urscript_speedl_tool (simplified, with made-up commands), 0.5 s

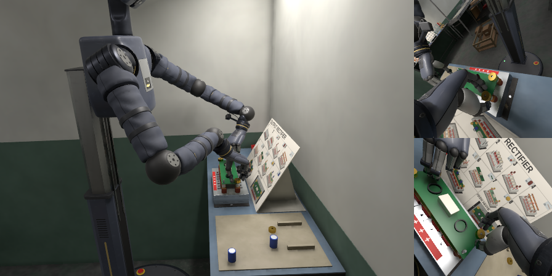R 102 517 1006, 0 100 -1, 92 0 40, 30, tips 15 24 124, 24 69 126, 6 70 126, -10 40 61, -21 39 54. L 101 516 1222, 0 100 1, 65 0 76, 29, tips 15 -25 125, 23 -68 125, 6 -69 126, -10 -42 57, -22 -41 52. Base. Camera 1475, -1 32 95, 100 4 0

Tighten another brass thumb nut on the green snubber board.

right: speedl(in_tool([-0.001, 0.000, 0.001, 0.01, 0.01, -1.66]), a=5)
right: rq_move(173)
right: set_thumb([0.000, 0.000, 0.000])
right: set_index([0.000, 0.000, 0.000])
right: set_middle([0.000, 0.000, 0.000])
right: set_ring([0.000, 0.000, 0.006])
right: set_little([-0.001, 0.000, 0.005])
left: speedl(in_tool([0.001, 0.000, -0.001, -0.01, 0.01, -1.77]), a=5)
left: rq_move(178)
left: set_thumb([0.000, 0.000, 0.000])
left: set_index([0.000, -0.002, 0.000])
left: set_middle([0.000, 0.000, 0.000])
left: set_ring([0.000, 0.003, 0.011])
left: set_little([0.000, 0.000, 0.005])
set_base([0.000, 0.000, 0.000])
